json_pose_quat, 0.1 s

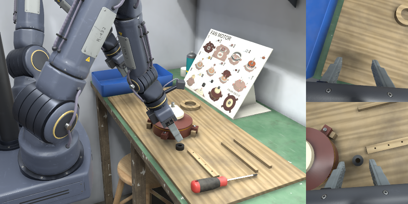R 440 -110 70, 46 -8 -88, -17 -98 0, 48. L 435 292 135, 47 7 -88, 14 -99 0, 58. Base. Camera 9 -875 568, 38 83 -41, 91 -42 0
{"right": {"position": [0.440, -0.110, 0.070], "rotation": [0.021, 0.967, -0.085, 0.239], "gripper": 0.048}, "left": {"position": [0.435, 0.292, 0.135], "rotation": [0.018, -0.968, -0.070, -0.242], "gripper": 0.058}, "base": [0.000, 0.000, 0.000]}

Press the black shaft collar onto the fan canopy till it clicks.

{"right": {"position": [0.449, -0.112, 0.055]}, "left": {"position": [0.434, 0.292, 0.135]}}
